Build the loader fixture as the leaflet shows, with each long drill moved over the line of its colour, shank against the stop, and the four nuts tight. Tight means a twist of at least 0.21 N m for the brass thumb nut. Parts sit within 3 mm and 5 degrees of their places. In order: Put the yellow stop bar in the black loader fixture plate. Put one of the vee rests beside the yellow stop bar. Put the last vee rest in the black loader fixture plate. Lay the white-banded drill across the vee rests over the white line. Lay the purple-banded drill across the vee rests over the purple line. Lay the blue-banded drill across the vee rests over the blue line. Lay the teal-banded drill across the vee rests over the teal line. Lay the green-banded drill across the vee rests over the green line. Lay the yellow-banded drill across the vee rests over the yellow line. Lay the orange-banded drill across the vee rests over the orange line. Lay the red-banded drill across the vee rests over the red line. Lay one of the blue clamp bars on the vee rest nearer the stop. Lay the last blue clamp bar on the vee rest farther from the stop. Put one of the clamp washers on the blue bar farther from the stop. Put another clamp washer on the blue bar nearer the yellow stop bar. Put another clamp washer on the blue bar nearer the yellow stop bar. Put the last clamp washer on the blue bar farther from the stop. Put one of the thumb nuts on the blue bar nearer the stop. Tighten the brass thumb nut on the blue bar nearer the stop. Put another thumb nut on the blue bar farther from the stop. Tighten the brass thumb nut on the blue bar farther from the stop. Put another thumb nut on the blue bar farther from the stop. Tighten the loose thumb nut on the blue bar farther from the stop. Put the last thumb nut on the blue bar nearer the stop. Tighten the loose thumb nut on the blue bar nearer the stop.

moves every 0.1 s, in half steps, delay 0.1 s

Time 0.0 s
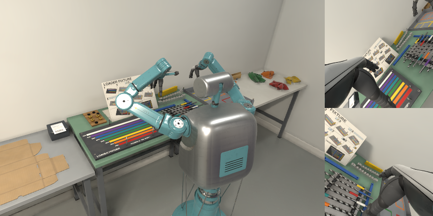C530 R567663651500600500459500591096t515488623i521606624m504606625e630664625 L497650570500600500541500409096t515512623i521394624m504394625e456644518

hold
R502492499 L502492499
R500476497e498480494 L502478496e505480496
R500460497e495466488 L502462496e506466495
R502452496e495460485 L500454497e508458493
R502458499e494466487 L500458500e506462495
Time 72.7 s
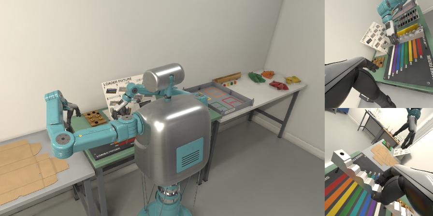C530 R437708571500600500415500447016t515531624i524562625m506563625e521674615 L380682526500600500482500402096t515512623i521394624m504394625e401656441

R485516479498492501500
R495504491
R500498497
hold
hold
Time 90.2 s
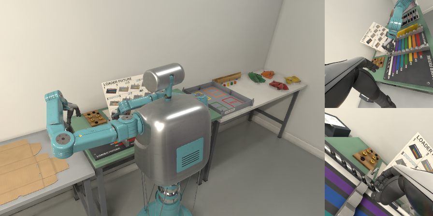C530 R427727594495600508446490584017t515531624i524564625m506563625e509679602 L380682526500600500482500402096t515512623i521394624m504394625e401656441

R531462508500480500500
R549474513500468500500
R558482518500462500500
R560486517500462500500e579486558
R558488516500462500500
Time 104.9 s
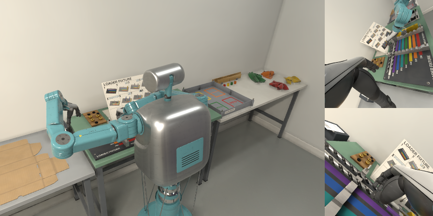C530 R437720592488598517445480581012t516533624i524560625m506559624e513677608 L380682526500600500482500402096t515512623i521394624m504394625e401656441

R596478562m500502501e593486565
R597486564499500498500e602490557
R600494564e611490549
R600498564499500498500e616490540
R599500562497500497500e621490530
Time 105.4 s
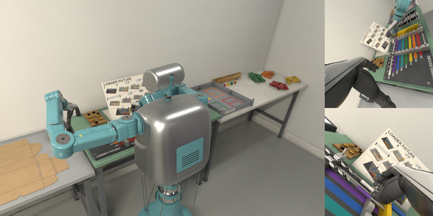C530 R462716608488598516444481581013t516533624i524561625m506561625e538673623 L380682526500600500482500402096t515512623i521394624m504394625e401656441

R597500564e626488520
R597500564e630488509
R599500565499500498500t500501500i499499500m500499500e632486497
R597500564t500505499i499497499m500497499e634482484
R599500562499500498500t500501500i500499500m500499500
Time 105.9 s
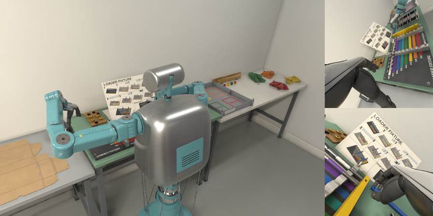C530 R488716624490598514444482581013t516533624i524561625m506561625e571670627 L380682526500600500482500402096t515512623i521394624m504394625e401656441

R599500562t500499500
R599500562499500498500
R599500565499500498500
R599502565t500499501
R599506562499500498500
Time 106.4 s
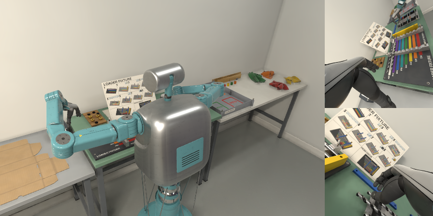C530 R514716641491599513444484581012t515533624i524560625m506560625e603665616 L380682526500600500482500402096t515512623i521394624m504394625e401656441

R598512561
R595518561499500498500
R587524557
R574526549
R558524537
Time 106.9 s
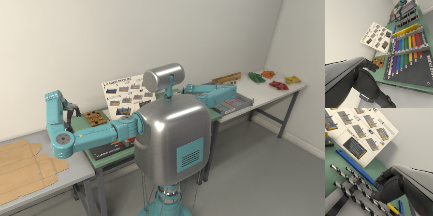C530 R538720656491599512443485581012t515533625i524560625m506560625e620661601 L380682526500600500482500402096t515512623i521394624m504394625e401656441

R541518526499500498500
R524510516
R511504506
hold
hold
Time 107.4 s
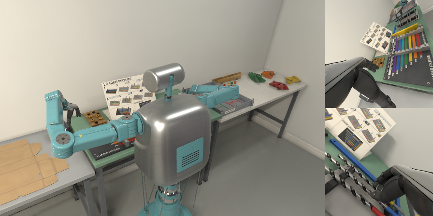C530 R546723661492599512443486581012t515533625i524560625m506560625e623660598 L380682526500600500482500402096t515512623i521394624m504394625e401656441

hold
R498516501501502502500
R498530501
R500534500
R500528500
R500524500
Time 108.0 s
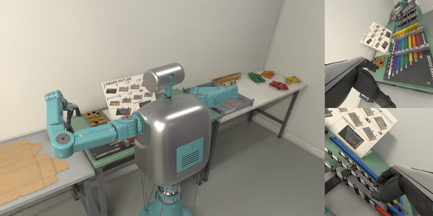C530 R546728661491599512444485581012t515533625i524560625m506560625e622661599 L380682526500600500482500402096t515512623i521394624m504394625e401656441

R499522498
R500518497m501501501
R502516499t500499500i500495500
hold
Ri500494500
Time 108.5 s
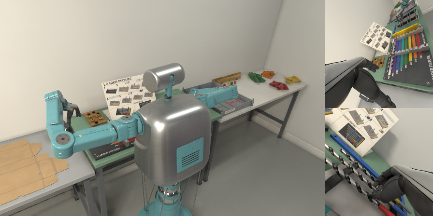C530 R545730661491599513444484581009t515535624i524560626m506559625e622662599 L380682526500600500482500402096t515512623i521394624m504394625e401656441

Rt500503499i499498499m500499500
Rt501511497i498495498m500496499
Rt502518494i498492496m499493497
Rt502519493i498491496
R502512499t502519493m499492496
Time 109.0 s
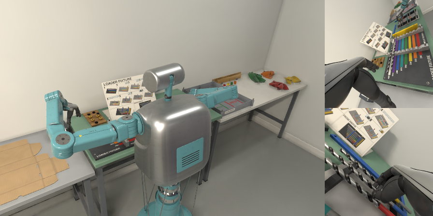C530 R545730661491599513444484581007t515536624i524558625m506558624e622662599 L380682526500600500482500402096t515512623i521394624m504394625e401656441

R502496499m500493497
R497476497
R473458481
R445452461
R422458443
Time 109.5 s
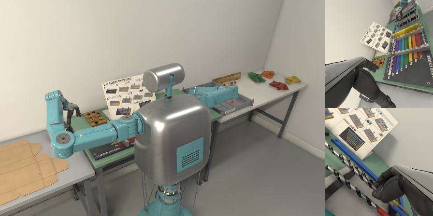C530 R542725658491599512444485581006t515537624i524558625m507559625e622661599 L381682526500600500482500402096t515512623i521394624m504394625e401656441

R414462440501500502500
R410466435e454510548
R410468432e444508554
R408472434e430506560
R408480434501500502500e416508562
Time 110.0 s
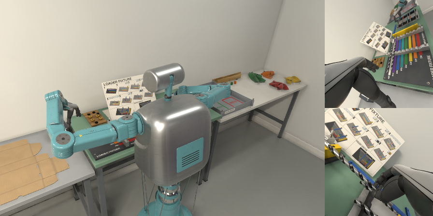C530 R519716642491599513444484581006t515537624i524558625m507559625e613663609 L380682526500600500482500402096t515512623i521394624m504394625e401656441

R408486434
R409492431
R407496432
R407498432e370514539
R407498432501498502500m499491496e366512526
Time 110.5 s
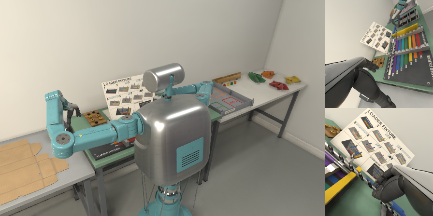C530 R495714625490599514444483581006t515537624i524558625m507559625e586667624 L380682526500600500482500402096t515512623i521394624m504394625e401656441

R407498432e363510513
R406500431e362514500
R407498432e365512487
R409498431501500502500e370510475
R409498431e378508466
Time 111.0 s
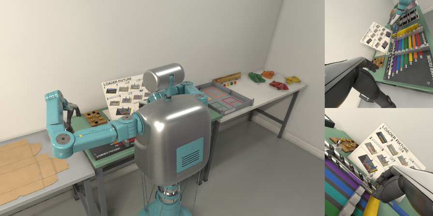C530 R471714607490598514444482581006t515537624i524558625m506558625e551670627 L380682526500600500482500402096t515512623i521394624m504394625e401656441

R409498431e384508455
R407498432501498502500e392506448
R408498434e399502442
R413500436e409502438
R426506445501500502500e429504442
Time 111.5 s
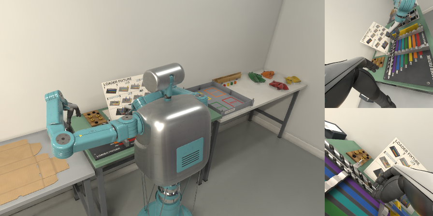C530 R447714590489598515444481581006t515537624i524558625m506558625e521672615 L380682526500600500482500402096t515512623i521394624m504394625e401656441

R445514458e449508454
R468520478e474510473
R488524492e492512491
hold
R501504502
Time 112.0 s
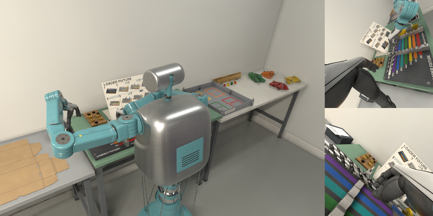C530 R437719582489598516444481581006t515537624i524558625m506558625e509674605 L380682526500600500482500402096t515512623i521394624m504394625e401656441

R500498500
hold
hold
R503514503
R504528505500502500500
R505534506e509530498
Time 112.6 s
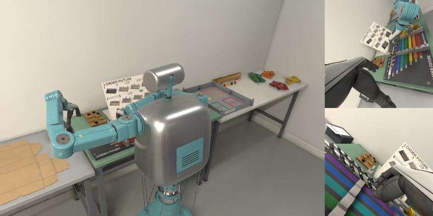C530 R437721582489598516444481581006t515537624i524558625m506558625e510675605 L380682526500600500482500402096t515512623i521394624m504394625e401656441

R504530505e510538496
R505522506
R507514505
R508506503
R508502503
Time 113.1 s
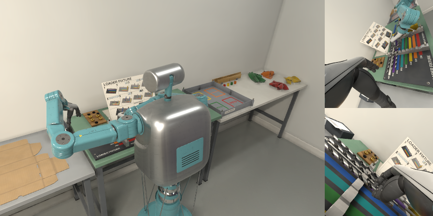C530 R438727584489598516445481581006t515537624i524558625m506558625e512682605 L380682526500600500482500402096t515512623i521394624m504394625e401657441

R505500503
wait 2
R500502500t502513496i499493498m500493497
Rt501505499i500498499m500498499
Rt500499500i500501500m500501500
Rt500499500i500501500m500501500
Rt500498500i500502500m500502500
Rm500501500
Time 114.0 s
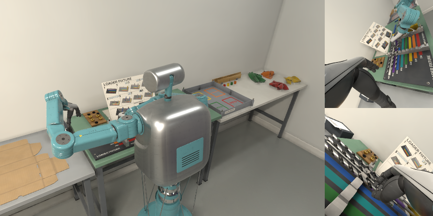C530 R439727584489598516445481581010t515535624i524560626m506560625e513682605 L380682526500600500482500402096t515512623i521394624m504394625e401656441

hold
hold
R500496500
R500476500
R504454502
R524444516
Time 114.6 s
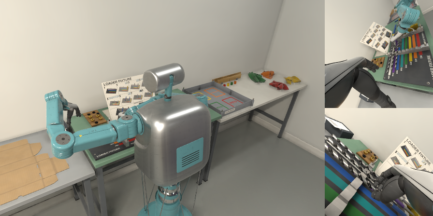C530 R439726584489598516445481581012t515534624i524561625m506561625e513681606 L380682526500600500482500402096t515512623i521394624m504394625e401657441

R547450533t500499500
R572468549499500498500e564482553
R587490557497500497500e585488559
R593498562497502497500t500499500e597492557
R595500564497502497500e607496550
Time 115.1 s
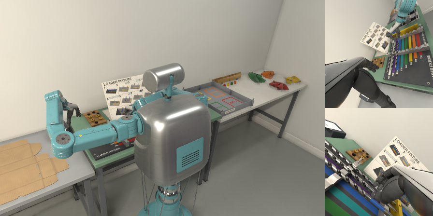C530 R453716593489598515444481581013t515533624i524561625m506561625e525677616 L380682526500600500482500402096t515512623i521394624m504394625e401656441

R593500565497500497500e615494544
R595502564497500497500e619490534
R595500564497500497500e626488523
R595500564497500497500e631484514
R595500564497500497500e633482501
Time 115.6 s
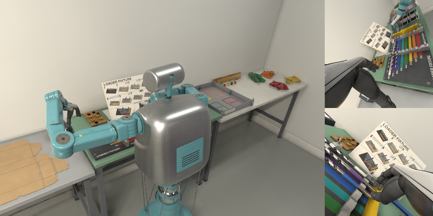C530 R478716610491599513444484582013t515532624i524561625m506561625e555675626 L380682526500600500482500402096t515512623i521394624m504394625e401656441

R595500564497500497500e636480489
R593498565e634476474
R595502564496500498500e630474461
R595500561e626474450
R598500558497500497500e613470442
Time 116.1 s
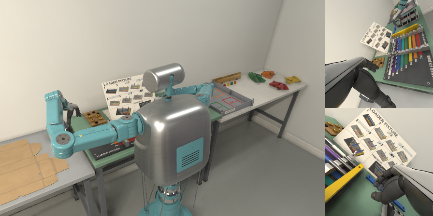C530 R502716626493599511444487582013t515532624i524561625m506561625e591669622 L380682526500600500482500402096t515512623i521394624m504394625e401656441

R601500553
R603500546499502498500
R607500535496502498500
R612500525i500499500
R614500515499500498500t500501500i500499500
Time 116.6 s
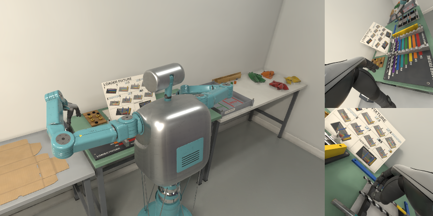C530 R529716639494600508444490582013t515532624i524561625m506561625e618662604 L380682526500600500482500402096t515512623i521394624m504394625e401656441

R613500508499500498500t501500500m500501500
R610500502497500497500t500501500m500500501
R603502500e539474408
R587508499m500499500
R567516501497500500500
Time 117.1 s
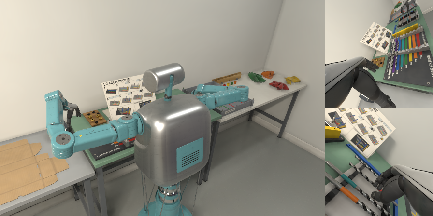C530 R558716641496600507444492582012t515533624i524560625m506561626e633654578 L380682526500600500482500402096t515512623i521394624m504394625e401656441

R540524500
R516526500
hold
R500506500
hold
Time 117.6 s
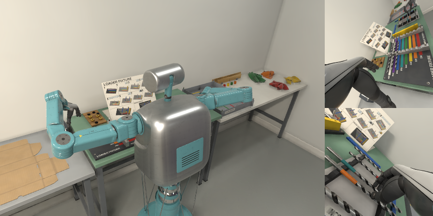C530 R567721641496600506444493582012t515533624i524560625m506560625e635652572 L380682526500600500482500402096t515512623i521394624m504394625e401657441

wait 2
B503503500
B511509500
B519516500
B520517500
B512510500
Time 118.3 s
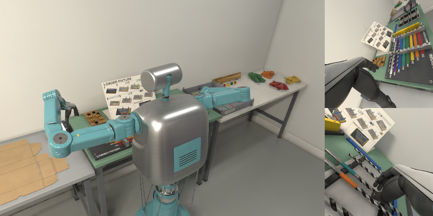C530 R562721642496600506444493582012t515533624i524560625m506560625e629652574 L376682527500600500482500402096t515512623i521394624m504394625e395657443

hold
hold
hold
hold
R497500500
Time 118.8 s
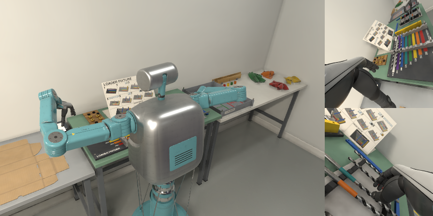C530 R558721643496600506444493582012t515533624i524560625m506560625e626652575 L372682528500600500482500402096t515512623i521394624m504394625e392657444

hold
hold
hold
hold
hold
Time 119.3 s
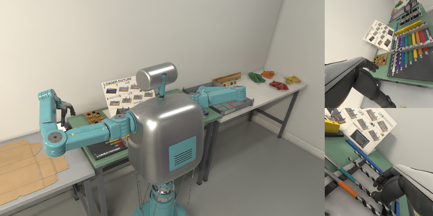C530 R558721643496600506444493582012t515533624i524560625m506560625e626652575 L371682528500600500482500402096t515512623i521394624m504394625e392657444

R500518500
R500536500
R498540501
R498532501
R500526500
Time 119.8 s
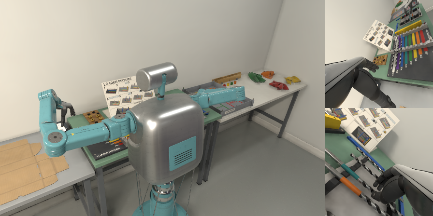C530 R558727643496600505444493582012t515533624i524560625m506560625e625653577 L371682528500600500482500402096t515512623i521394624m504394625e392657444

R500520500
R500512500
hold
Rt500498501
Ri500497500m500498500
Ri500495500m500495500
Ri500494500
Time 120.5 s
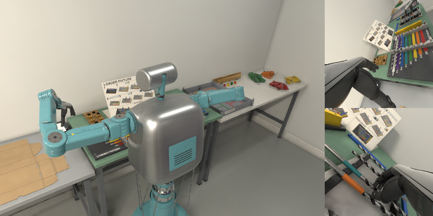C530 R558730643496600506444493582010t515535624i524560626m506560625e625654579 L371682528500600500482500402096t515512623i521394624m504394625e392657444

Rt501503499i499498499m500499499
Rt501511497i498495498m500497498
Rt502519493i498492496m499494496
Rt502519493i498490496m499492496
Ri498489496m499491496
R501490502
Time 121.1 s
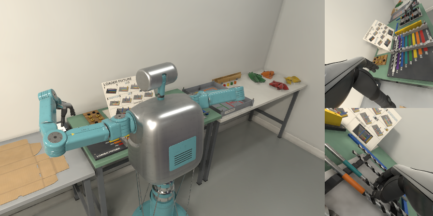C530 R558731643496600505444493582006t515537624i524558626m506559625e625654579 L371682528500600500482500402096t515512623i521394624m504394625e392657444

R503470500
R500442500
R499416498e506482471
R495404497500496500500e505484472
R489402494500490500500e504486478
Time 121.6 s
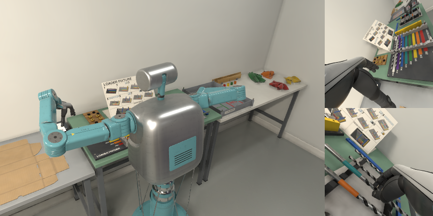C530 R558720643496600506444493582006t515537624i524558626m506558625e626651575 L371682528500600500482500402096t515512623i521394624m504394625e392657444

R481418487500480500500e502488487
R472444480500470500500e498500501
R463468476500464500500
R459484474500460500500
R461494473500460500500
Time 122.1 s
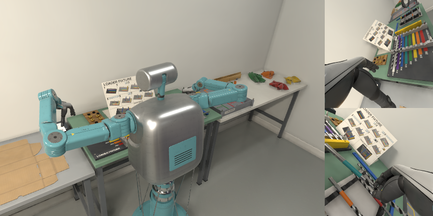C530 R552703639495600505428493569006t515537624i524558626m506558625e626650573 L371682528500600500482500402096t515512623i521394624m504394625e392657444

R460498472500460500500
R461498473500460500500
R461498473498460501500
R460500472498462501500
R458500473500462500500
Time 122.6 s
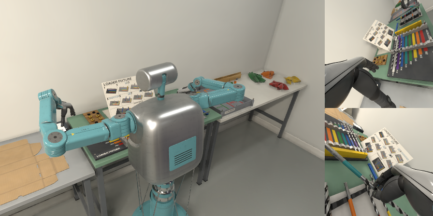C530 R542702632494600503408493539006t515537624i524558626m506558625e624652579 L371682528500600500482500402096t515512623i521394624m504394625e392657444

R457498471500460500500
R455498473500460500500
R455498473500460500500
R452498472500460500500
R450498472498460501500
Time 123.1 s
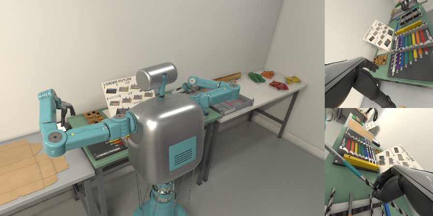C530 R530702625493600501400493504006t515537624i524558626m506558625e620655591 L371682528500600500482500402096t515512623i521394624m504394625e392657444

R448500471498462501500
R448500471500462500500
R445498471500460500500
R444498472500460500500
R444498472500462500500
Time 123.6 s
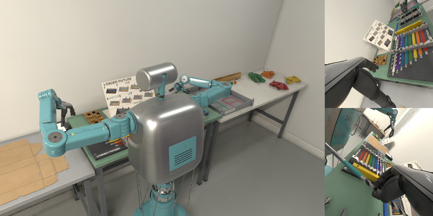C530 R517702617493600498405493469006t515537624i524558626m506558625e609660606 L371682528500600500482500402096t515512623i521394624m504394625e392657444

R444498472500462500500
R443498470500460500500e428512554
R443498470500460500500e424508550
R442498473500460500500
R443500470500462500500
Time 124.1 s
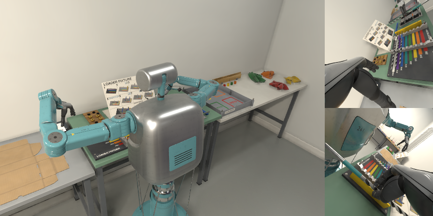C530 R502702609495600496422493438006t515537624i524558626m506558625e591664620 L371682528500600500482500402096t515512623i521394624m504394625e392657444

R443500470500462500500
R443498470500460500500
R443498470500460503500
R443498470500462503500
R444498472500462500500e404498511
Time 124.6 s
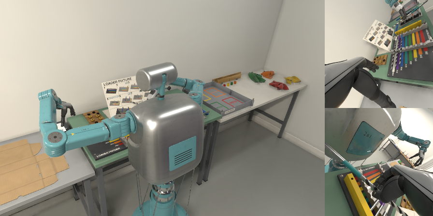C530 R487702602496600494449493414006t515537624i524557626m506558625e568668629 L371682528500600500482500402096t515512623i521394624m504394625e392657444

R444498472502460499500e402494506
R443498470500460500500e401498498
R443500470500462500500e403500492
R443500470501462502500e402500484
R443504470501460502500e404498477
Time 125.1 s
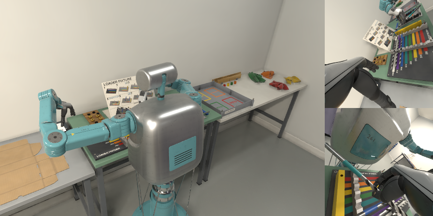C530 R472702594499600493482493402006t515537624i524558626m506558625e542668630 L371682528500600500482500402096t515512623i521394624m504394625e392657444

R445508471500460500500e407498472
R445514471500462500500e410498467
R445520471501462502500
R447526472501460502500
R448532471500460500500t501518493
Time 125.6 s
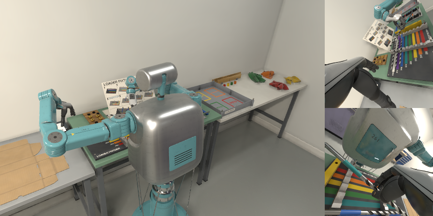C530 R458705587501600493518493402006t515537624i524558626m506558625e518668622 L371682528500600500482500402096t515512623i521394624m504394625e392657444

R448536471500462500500e418496439
R451538471501462502500e420486435
R456534474501466502500e430480434
R466528479501474502500e445486442
R478516490501484502500
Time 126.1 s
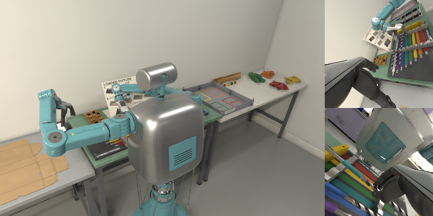C530 R445715579504600493550492414006t514537624i524557625m506558625e497667605 L371682528500600500482500402096t515512623i521394624m504394625e392657444

R492506497
hold
hold
hold
R501518502
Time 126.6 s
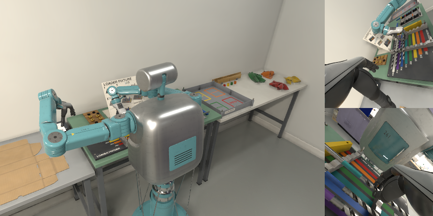C530 R442717578503600494557493418006t514537624i524557625m506558625e493666600 L371682528500600500482500402096t515512623i521394624m504394625e392657444

R503538503500504500500
R505544506
R505538506500504500500
R507528505
R507518505
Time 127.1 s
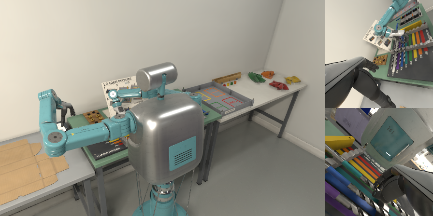C530 R443725579503600494555493417006t514537624i524557625m506558625e494671601 L371682528500600500482500402096t515512623i521394624m504394625e392657444

R507508505
R507502505
R505500503
hold
hold
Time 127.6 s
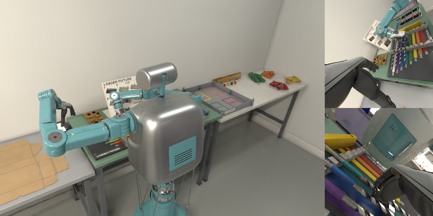C530 R445728580503600494554493416006t514537624i524557625m506558625e495673602 L371682528500600500482500402096t515512623i521394624m504394625e392657444

hold
Rt501509497i499495498m500496498
Rt500499500i500499500m500499500
Ri500501500m500501500
R500502500t500499500i500502500m500502500
Rt500499500i500502500m500502500
Ri500502500m500502500
